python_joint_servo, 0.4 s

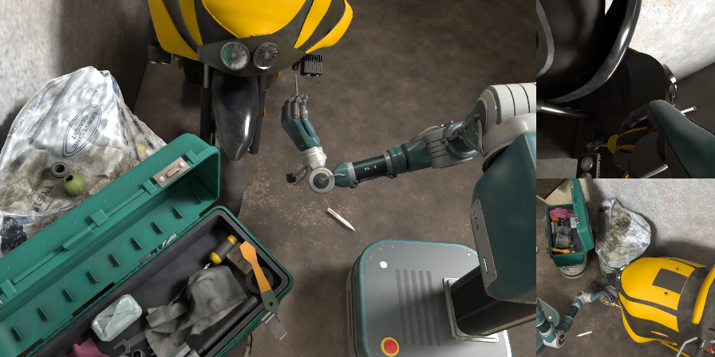R joints -10 27 -13 91 -95 -86 52, 399 -455 526, -9 -99 7, 74 -2 67, 18, tips 16 29 124, 23 64 125, 5 59 124, -12 58 122, -28 60 110. Torso joints 355. Camera 434 270 1361, 3 -50 -86, -100 -7 0
arm.servo_j([-0.169, 0.473, -0.230, 1.596, -1.661, -1.498, 0.904])
arm.gripper.move(0.018)
arm.move_thumb(0.016, 0.029, 0.124)
arm.move_index(0.023, 0.064, 0.125)
arm.move_middle(0.005, 0.059, 0.124)
arm.move_ring(-0.012, 0.058, 0.122)
arm.move_little(-0.028, 0.060, 0.110)
torso.move(0.355)

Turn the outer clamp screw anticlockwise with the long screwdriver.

arm.servo_j([-0.172, 0.483, -0.221, 1.598, -1.650, -1.490, 0.908])
arm.gripper.move(0.003)
arm.move_thumb(0.019, 0.062, 0.110)
arm.move_index(0.021, 0.045, 0.118)
arm.move_middle(0.005, 0.052, 0.121)
